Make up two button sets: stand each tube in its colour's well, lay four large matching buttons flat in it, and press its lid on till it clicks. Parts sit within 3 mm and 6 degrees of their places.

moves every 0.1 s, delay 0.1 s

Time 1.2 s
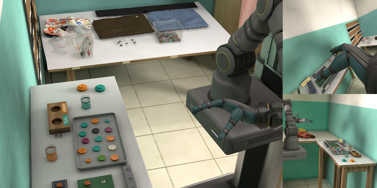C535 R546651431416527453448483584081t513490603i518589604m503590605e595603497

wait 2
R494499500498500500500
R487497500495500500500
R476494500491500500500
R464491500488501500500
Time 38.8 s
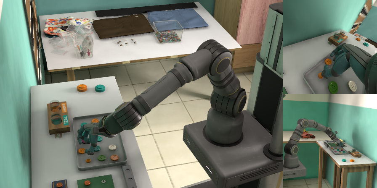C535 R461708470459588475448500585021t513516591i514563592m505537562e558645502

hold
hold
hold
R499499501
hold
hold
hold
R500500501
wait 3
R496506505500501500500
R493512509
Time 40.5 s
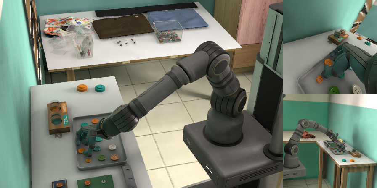C535 R458714473459588476449500586021t513516591i514563592m505537562e556647501

hold
hold
R500501500t501506500i501494500
hold
Ri500494500
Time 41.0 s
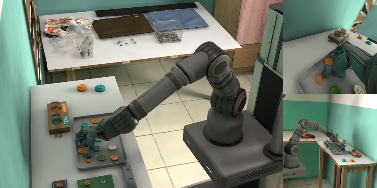C535 R458714473459588476449500586016t514519591i514559592m505537562e556647501

Ri500494500
R499501501i501494500
Ri501494500
Rt499499499i500498499
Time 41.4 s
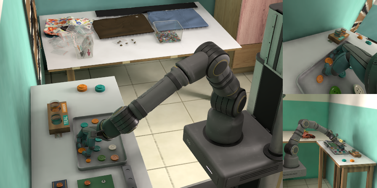C535 R458714473459588476449500586012t515521591i515553592m505537562e556647501

Rt499502498i500497498m500500499
R500497500i500498498m500500497
R499492501t500505499i501496499
R496483507i501495498m500500497
R490477516t501503499m500500497
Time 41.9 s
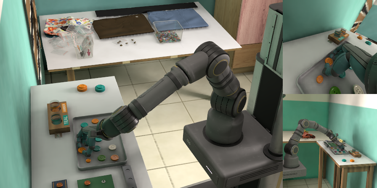C535 R458712473459588476449500586011t514522591i515554592m505537559e557646502

R481476532t500502499i500496499
R474478544m500500498
R469480552
R468482554
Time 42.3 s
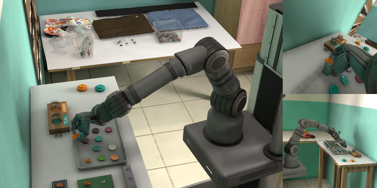C535 R450703488459588475449500586011t515522591i515554592m505537556e555645507

R467486555
R467492556
R467497556
R469500554
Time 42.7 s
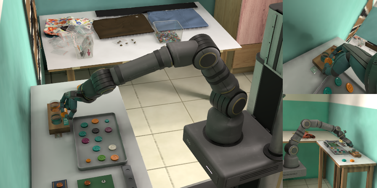C535 R439699506459588475449500586011t515522591i514554592m505537556e548646512

R474502545
R480502534
R488501519
R495500508
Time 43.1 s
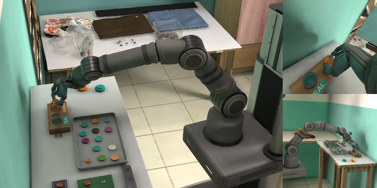C535 R429700522459588475449500586011t515522591i514554592m505537556e542650517

hold
hold
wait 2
R501500499
hold
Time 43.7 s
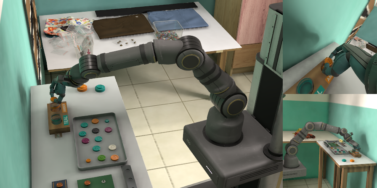C535 R429700522459588476449500586011t515522591i514554592m505537556e542650517

hold
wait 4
R500505500
R500509499
R500509499
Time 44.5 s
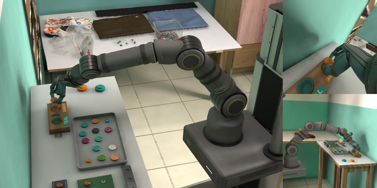C535 R429701522459588475449500586011t515522591i514554592m505537556e542650516

hold
hold
Rt501503498i501495498
Rm500500499
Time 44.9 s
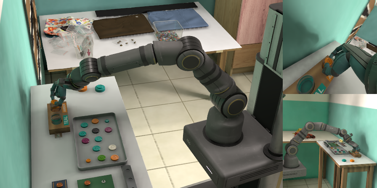C535 R429703522459588475449500586011t515522591i514554592m505537556e542650516

Rt500503498i501496498
Rt500501500i500499500
R500499501t499499500i499500500m500500501
R499498501t499498500i499501500m500500501
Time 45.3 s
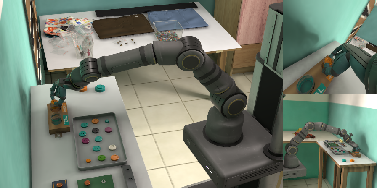C535 R430702522459588476449500586011t515522591i514554592m505537555e542650516

R500497500t499497500i500502500
R504494499500497500500t499495500i499507500m500500502
R509491497500493500500t499495499i499508499m500500504
R517493495500487501500t499497499m500500505
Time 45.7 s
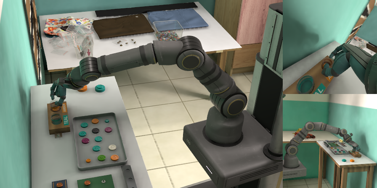C535 R431701522460588474446500584019t514517591i514560592m505537558e544648517

R524496493501483501500
R529500492501481501500
R529502491501481501500m500500501
R527504492501480501500m500500501
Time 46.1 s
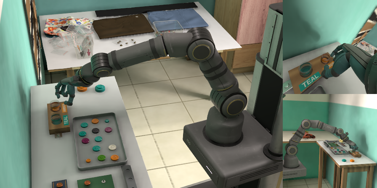C535 R441700518465588467428498569022t513516590i514563591m505537561e554642522

R526506492501480501500
R526507492501479501500
R527509492501479501500
R528509492501479501500
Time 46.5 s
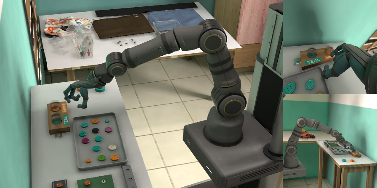C535 R450702515472588460414496551022t513516590i514563591m505537562e562638527

R528509492502479501500
R528509491502479501500
R527508491502479501500
R525508492501481501500
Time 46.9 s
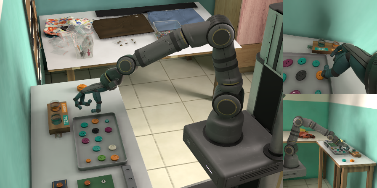C535 R462706511483588456403493523022t513516590i514563591m505537562e568637530

R521506493501483501500
R513504495500489501500
hold
hold
